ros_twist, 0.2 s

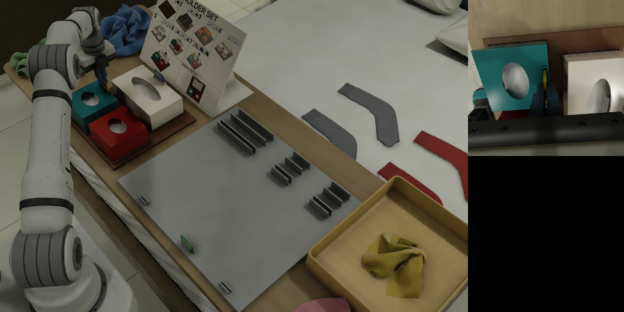R 489 580 127, 0 0 -100, 100 2 0, 2. Camera 32 -579 1145, 43 49 -76, 76 -66 0

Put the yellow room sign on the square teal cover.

twist: {linear: {x: -0.004, y: 0.004, z: -0.023}, angular: {x: -0.03, y: -0.03, z: 0.00}}
gripper: {position: 0.000}
